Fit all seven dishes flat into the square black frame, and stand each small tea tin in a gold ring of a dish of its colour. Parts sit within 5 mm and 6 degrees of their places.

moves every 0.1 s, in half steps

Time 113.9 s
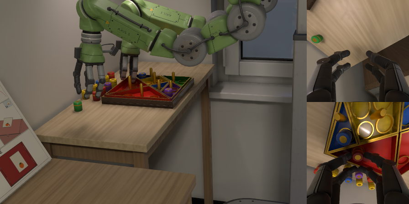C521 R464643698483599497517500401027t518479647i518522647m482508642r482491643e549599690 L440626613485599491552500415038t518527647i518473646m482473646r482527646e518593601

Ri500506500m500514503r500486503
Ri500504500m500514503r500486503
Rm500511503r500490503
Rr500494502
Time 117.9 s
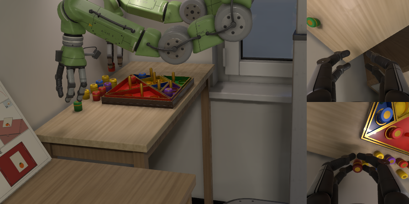C521 R452637723494600500500500400001t518488643i518505642m482518646r482480646e530586701 L427626607485598491551500414038t518527647i518473646m482473646r482527646e508591600

R526472399500558497500
R529482390500562497500
R530490389498566499500
R529496390498566499500
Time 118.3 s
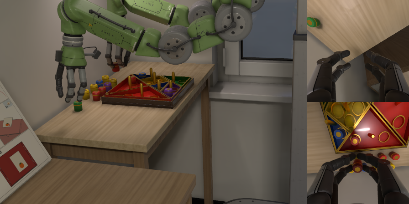C521 R458631699495600503453500412001t518488643i518505642m482518646r482480646e535590690 L427626607485598491551500414038t518527647i518473646m482473646r482527646e508591600

R527500389498566499500
R526500390498564499500
R525502395498560499500
R524502402500554500500
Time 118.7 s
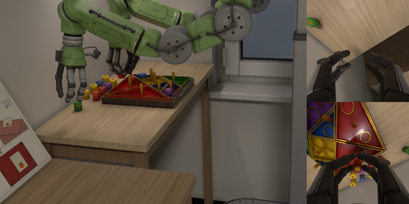C521 R463631676497600505418500443001t518488643i518505642m482518646r482480646e538593681 L427626607485598491551500414038t518527647i518473646m482473646r482527646e508591600

R521510418500544500500
R518518433497534500500
R512528455497524500500
R507530477500516500500
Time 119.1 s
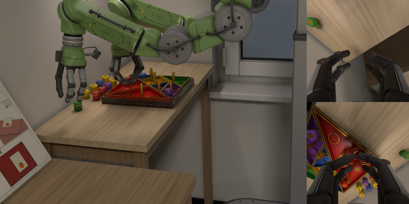C521 R466634661498600505406500465001t518488643i518505642m482518646r482480646e539596675 L427626607485598491551500414038t518527647i518473646m482473646r482527646e508591600

R505520491500508500500
hold
R502498501
hold
hold
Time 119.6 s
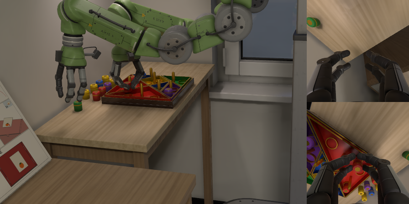C521 R467638659499600505405500470002t518488643i518505642m482518646r482480646e539597674 L427626607485598491551500414038t518527647i518473646m482473646r482527646e508591600

R500508503
R500516503
R502516501
R502512501
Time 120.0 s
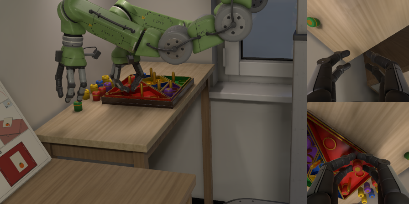C521 R466641660499600505405500470002t518488643i518505642m482518646r482480646e540598675 L427626607485598491551500414038t518527647i518473646m482473646r482527646e508591600

R502512501
R502510501
R502508501
R503506503
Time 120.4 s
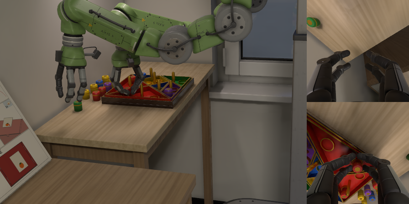C521 R466643660499600505405500470002t518488643i518505642m482518646r482480646e540599675 L427626607485598491551500414038t518527647i518473646m482473646r482527646e508591600

hold
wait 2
Rt500499501i500502501m500489496r500511496
R503500500t500493502i500510503m500497498r500504498
Rt500487503i500518504m500506500r500496500
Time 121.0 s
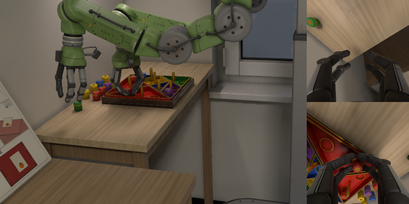C521 R466644660499600505405500470007t518485644i518508642m482519646r482479646e540599675 L427626607485598491551500414038t518527647i518473646m482473646r482527646e508591600

R502500501t500487502i500521504m500509500r500494500
Ri500521504m500509500r500493500
Rt500496501i500519504
Ri500508502m500502500r500498500
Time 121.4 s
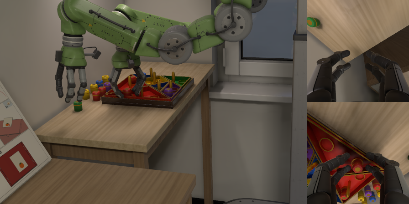C521 R466644660499600505405500470041t518473646i518530647m482528646r482473646e540600675 L427626607485598491551500414038t518527647i518473646m482473646r482527646e508591600

Ri500500501
Ri500496499
hold
hold
R502490501
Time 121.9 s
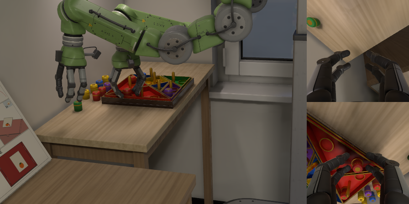C521 R466644660499600505405500470039t518473647i518528646m482527646r482473646e540599675 L427626607485598491551500414038t518527647i518473646m482473646r482527646e508591600

R499478502 L502498501
R485466508505492504500
R466460518509482511500e481476494
R444466528517472517500e477478493
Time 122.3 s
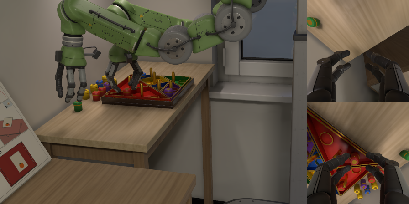C521 R462638662495600508407498464038t518473647i518527646m482527646r482473646e538596674 L427626607485598491551500414038t518527647i518473646m482473646r482527646e508591600

R432482533523466520500e475484495
R426492534526462519500
R427496532528462519500
R433502529527466518500
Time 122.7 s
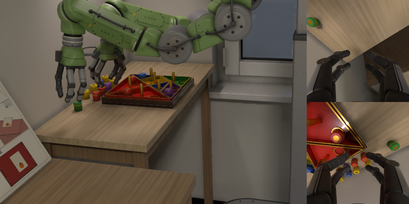C521 R446635669478595523420496440038t518473647i518527646m482527646r482473646e533594673 L427626607485598491551500414038t518527647i518473646m482473646r482527646e508591600

R441508526524472515500
R456518520519478511500
R471526515513484509500
R488520508
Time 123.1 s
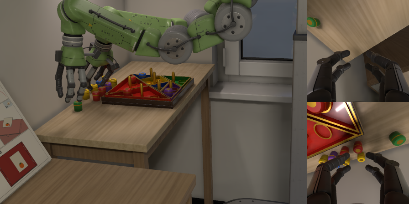C521 R435639674467589531431500427038t518473647i518527646m482527646r482473646e531593673 L427626607485598491551500414038t518527647i518473646m482473646r482527646e508591600

R500506503503498503500
hold
hold
R502512501t500503499i500498500m500498500r500502500
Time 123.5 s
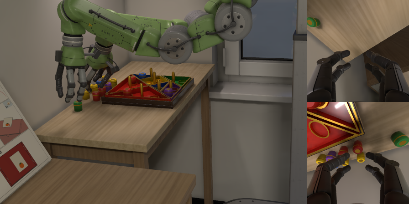C521 R435640674466588532432500427038t518473647i518527646m482527646r482473646e531594673 L427626607485598491551500414038t518527647i518473646m482473646r482527646e508591600

R502524501t500505499i500492500m500492500r500508500
R503524503t500505500i500489500m500489500r500511500
R502518501t500504500i500494500m500496500r500504500
R503510500t500504500i500496500m500495500r500504500
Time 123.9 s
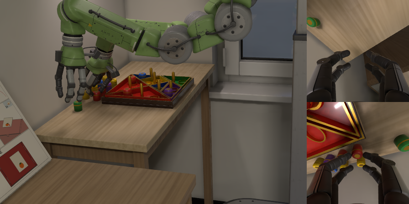C521 R435644674466588532432500427026t518478646i518519646m482519646r482481646e531595673 L427626607485598491551500414038t518527647i518473646m482473646r482527646e508591600

R504504501t500501500i500499500m500499500
Rt500504499i500493498m500493498r500507498
R502500501t500507498i500488496m500489496r500511496
Rt500508497i500486495m500488496r500512496
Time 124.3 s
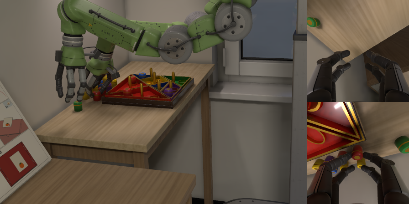C521 R435645674466588532432500427023t518479646i518518646m482514645r482486645e531595673 L427626607485598491551500414038t518527647i518473646m482473646r482527646e508591600

Rt500509497i500486495m500491497r500509497
Rt500510497
R504494501
R504478501499498502500
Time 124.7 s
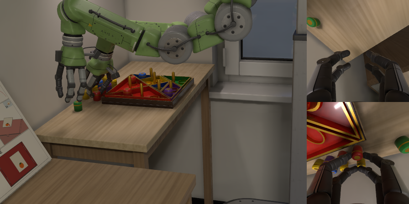C521 R435645674466588532432500427022t518480646i518518646m482507643r482493643e531595673 L427626607485598491551500414038t518527647i518473646m482473646r482527646e508591600

R506458500499494502500
R520438496500492500500
R539426489500488500500
R568430479500484500500
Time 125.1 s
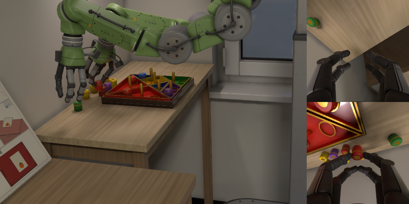C521 R437635673464588530436499423022t518480646i518518646m482507643r482493643e535596673 L427626607485598491551500414038t518527647i518473646m482473646r482527646e508591600

R594444470501480498500
R612466465501478498500
R619484463501476498500
R619498463501478498500
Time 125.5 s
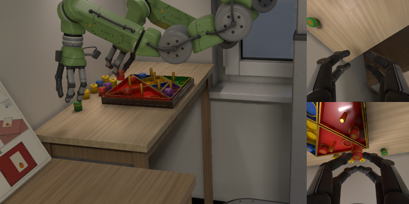C521 R457625666459588524448499414022t518480646i518518646m482507643r482493643e552602674 L427626607485598491551500414038t518527647i518473646m482473646r482527646e508591600

R615508464501478498500
R600522470500482497500
R581534477498486499500
R553544485500490500500
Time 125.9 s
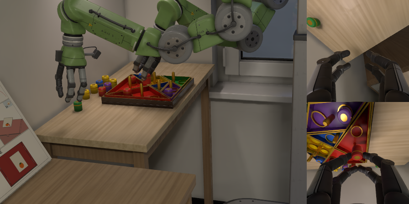C521 R480628659456588518461500408022t518480646i518518646m482507643r482493643e571608679 L427626607485598491551500414038t518527647i518473646m482473646r482527646e508591600

R529546491501494498500
R512528495500496497500
R506510500
hold
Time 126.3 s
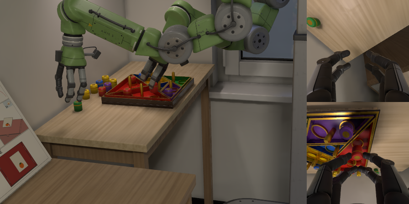C521 R485635657456588516466500406022t518480646i518518646m482507643r482493643e575610681 L427626607485598491551500414038t518527647i518473646m482473646r482527646e508591600

hold
R501506498
R500516497
R500518497
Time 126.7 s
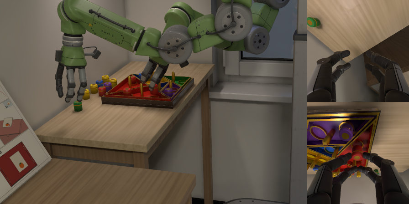C521 R485637657456588516466500406022t518480646i518518646m482507643r482493643e575610681 L427626607485598491551500414038t518527647i518473646m482473646r482527646e508591600

R500514500
R502512501
R502510501
R502508501
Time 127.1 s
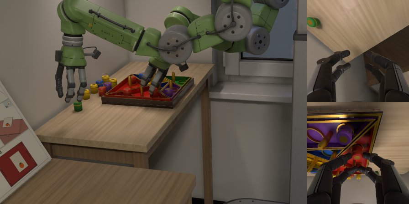C521 R485640657456588516466500406022t518480646i518518646m482507643r482493643e576611681 L427626607485598491551500414038t518527647i518473646m482473646r482527646e508591600

R502506501
hold
hold
hold
Rt500505499i500493498m500499500r500501500
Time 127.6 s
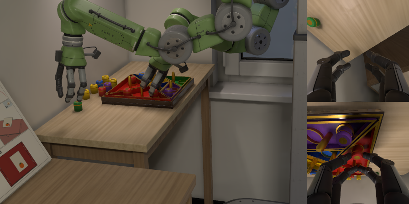C521 R484641657456588516466500406022t518480646i518518646m482507643r482493643e576611681 L427626607485598491551500414038t518527647i518473646m482473646r482527646e508591600

R503500500t500499500i500499500m500499500r500501500
Ri500501500m500501500r500499500
Rt500499500i500502500m500502500r500498500
Rt500499500i500502500m500503500r500497500
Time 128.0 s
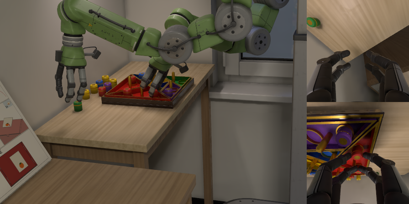C521 R485641657456588516466500406026t518478647i518520646m482508643r482492643e576611681 L427626607485598491551500414038t518527647i518473646m482473646r482527646e508591600

Rt500497500i500503500m500503500r500497500
Rt500493500i500506500m500513502r500487502
Rt500495500m500515503r500485503
Rt500498500m500514503r500486503
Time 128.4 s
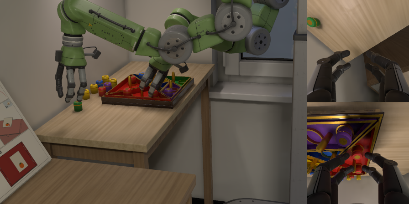C521 R485641657456588516466500406037t518472647i518525646m482520645r482480645e576611681 L427626607485598491551500414038t518527647i518473646m482473646r482527646e508591600

Ri500502500
R502498501m500505501r500495501
R502490501i500501500
R500478503
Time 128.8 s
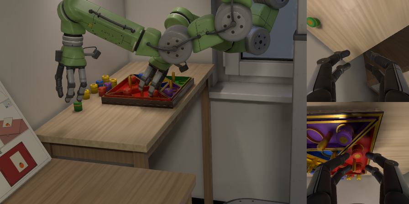C521 R484640657456588516466500406038t518473647i518527647m482526646r482474646e576611681 L427626607485598491551500414038t518527647i518473646m482473646r482527646e508591600

R484466513500504500500
R459462526500510500500
R434472540500516500500
R415486553500520500500
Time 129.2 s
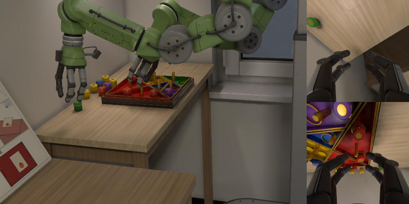C521 R474634663458589519458500409038t518473647i518527647m482527646r482473646e568609679 L427626607485598491551500414038t518527647i518473646m482473646r482527646e508591600

R404494560500524500500
R402498561500526500500
R404498560500526500500
R408498558500524503500
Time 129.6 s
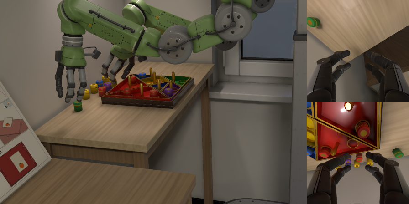C521 R455634675463589526444500417038t518473647i518527647m482527646r482473646e549603677 L427626607485598491551500414038t518527647i518473646m482473646r482527646e508591600

R420504550500520503500
R434514543500516503500
R454524529500512503500
R474530518500508503500
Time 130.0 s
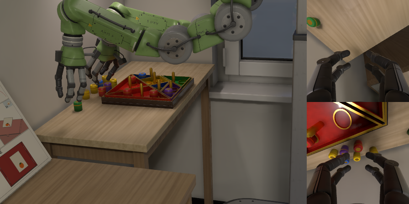C521 R440637685466589531433500426038t518473647i518527647m482527646r482473646e536598678 L427626607485598491551500414038t518527647i518473646m482473646r482527646e508591600

R491522508
hold
hold
hold
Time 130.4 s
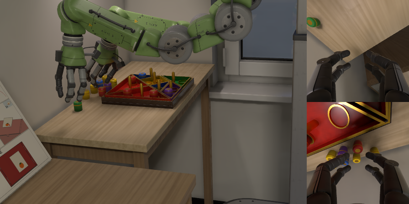C521 R439639685465588531432500426038t518473647i518527647m482527646r482473646e536598678 L427626607485598491551500414038t518527647i518473646m482473646r482527646e508591600

R501512498502500501500t500503500i500497500m500498500r500502500
R503526500t500509500i500492500m500492500r500508500
R503526500t500502500i500497500m500498500r500502500
R502518501t500505498i500492498m500492498r500508498
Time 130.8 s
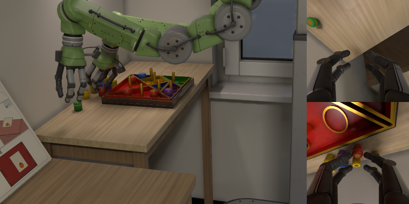C521 R439644685465588532432500426028t518479647i518522647m482522646r482478646e536599678 L427626607485598491551500414038t518527647i518473646m482473646r482527646e508591600

R502510501t500504500i500497500m500497500r500503500
Ri500496500m500496500r500504500
Rt500498501i500502501m500497501r500503501
Rt500501499i500497499m500499500r500501500
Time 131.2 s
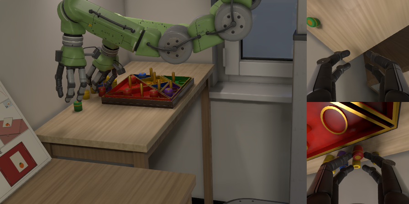C521 R439645685465588532432500426025t518480647i518521647m482519646r482481646e536599678 L427626607485598491551500414038t518527647i518473646m482473646r482527646e508591600

Rt500505498i500492497m500495498r500505498
R503500500t500511497i500486496m500489496r500511496
Rt500511497i500486496m500489496r500511496
R503496500i500486496
